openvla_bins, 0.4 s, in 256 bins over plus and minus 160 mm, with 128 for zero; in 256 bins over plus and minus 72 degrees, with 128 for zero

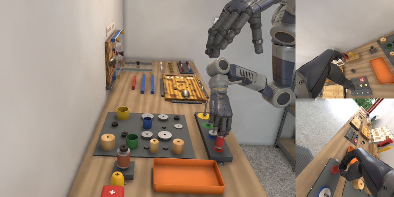R 273 119 915, -3 91 41, -1 41 -91, 19, tips 14 30 124, 24 65 125, 6 64 124, -10 41 57, -21 40 52. L 188 -106 529, -3 91 41, 97 -7 23, 96, tips 15 12 123, 21 -106 124, 4 -106 125, -13 -107 122, -28 -104 102. Base. Camera 574, 4 -91 -41

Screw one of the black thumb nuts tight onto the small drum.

128 129 128 126 195 158 12 128 128 129 128 128 128 128 128 128 127 129 128 128 129 127 128 128 128 128 128 128 255 128 128 128 128 128 128 128 128 128 128 128 128 128 128 128 128 128 128
